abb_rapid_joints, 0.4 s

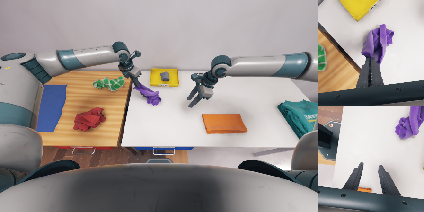R joints 92 51 -107 124 87 -64 -18, 493 -189 1037, 0 24 -97, 100 0 0, 44. L joints 82 37 -91 101 77 -76 32, 643 152 1029, 15 -10 -98, -56 -83 0, 4. Torso joints 856. Base. Head 0 57. Camera 126 -1 1567, 54 0 -84, 0 -100 0
T_ROB_R: MoveAbsJ [91.8,51.2,-106.5,123.8,86.7,-63.8,-18.1], vmax, fine, tool0;
T_ROB_R: g_MoveTo 44.2;
T_ROB_L: MoveAbsJ [81.9,36.5,-91.5,101.4,76.5,-76.4,32.4], vmax, fine, tool0;
T_ROB_L: g_MoveTo 3.9;
Set_torso [855.7];
Set_base [0.0,0.0,0.0];
Set_head [0.0,57.3];

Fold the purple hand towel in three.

T_ROB_R: MoveAbsJ [92.9,55.4,-104.2,124.0,91.8,-62.7,-23.5], vmax, fine, tool0;
T_ROB_L: MoveAbsJ [88.2,39.4,-87.7,110.2,84.7,-80.5,22.0], vmax, fine, tool0;
T_ROB_L: g_MoveTo 0.0;
Set_head [0.0,57.2];
